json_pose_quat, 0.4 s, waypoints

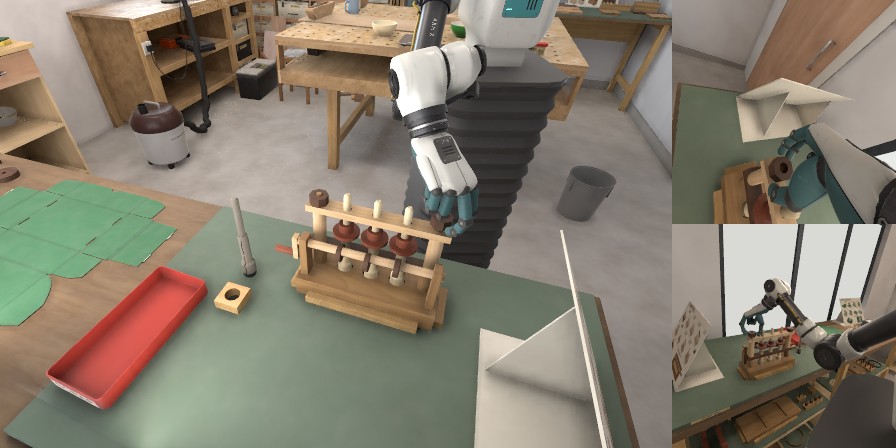R 577 -256 237, 0 -1 -100, 88 47 -1, 42, tips 15 18 124, 23 75 125, 6 75 125, -10 40 66, -21 39 59. Base. Camera 1037 -431 607, -76 0 -65, -1 100 1
{"arm": {"position": [0.577, -0.256, 0.237], "rotation": [0.002, 0.514, 0.858, -0.005], "gripper": 0.042, "thumb": [0.015, 0.018, 0.124], "index": [0.023, 0.075, 0.125], "middle": [0.006, 0.075, 0.125], "ring": [-0.010, 0.040, 0.066], "little": [-0.021, 0.039, 0.059]}, "base": [0.000, 0.000, 0.000]}

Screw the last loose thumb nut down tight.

{"arm": {"position": [0.577, -0.257, 0.238], "rotation": [0.000, 0.189, 0.982, -0.001], "gripper": 0.032, "thumb": [0.015, 0.024, 0.124], "index": [0.023, 0.069, 0.125], "middle": [0.006, 0.070, 0.125]}, "base": [0.000, 0.000, -0.001]}
